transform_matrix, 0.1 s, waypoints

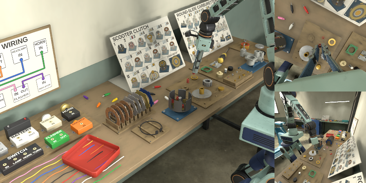R 491 -211 925, 16 9 -98, 51 -86 1, 12. Base. Camera -227 1211 1778, 52 -67 -53, -80 -60 -2
matrix: 0.843 0.515 0.157 0.491 0.508 -0.857 0.086 -0.211 0.179 0.007 -0.984 0.925; gripper: 0.012
base: 0.000 0.000 0.000

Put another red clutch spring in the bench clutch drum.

matrix: 0.772 0.619 0.144 0.483 0.609 -0.786 0.106 -0.167 0.179 0.006 -0.984 0.945; gripper: 0.009
